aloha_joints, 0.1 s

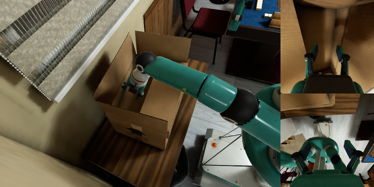R joints -31 20 64 -18 107 28, 423 -116 613, 0 0 -100, 0 -100 0, 96. L joints -11 58 39 -27 65 109, 728 151 374, 37 3 -93, 92 8 37, 56. Torso joints 592. Camera 466 476 988, 30 -46 -83, -90 -41 -10
[-0.185, 1.021, 0.688, -0.469, 1.141, 1.904, 0.58, -0.549, 0.342, 1.113, -0.310, 1.862, 0.485, 1.00, 0.592]

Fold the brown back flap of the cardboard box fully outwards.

[-0.183, 1.018, 0.702, -0.471, 1.131, 1.908, 0.58, -0.549, 0.342, 1.113, -0.310, 1.862, 0.485, 1.00, 0.592]
